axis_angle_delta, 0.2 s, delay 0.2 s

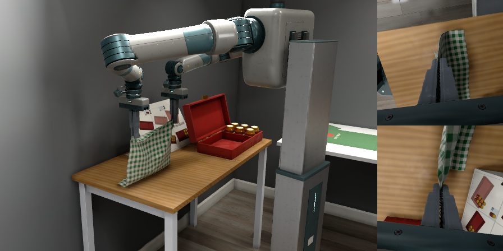R 519 119 245, 1 0 -100, 98 19 1, 3. L 462 409 243, 0 0 -100, 98 19 0, 2. Base. Camera -736 1334 700, 66 -70 -26, -72 -69 1

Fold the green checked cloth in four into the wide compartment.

right position: -7.8 -1.5 -8.0; rotation: -0.02 1.00 0.05 0.3; gripper: 0.5
left position: -7.8 -1.5 -7.9; rotation: -0.80 0.50 -0.34 0.1; gripper: 0.0
base: 0.0 0.0 0.0
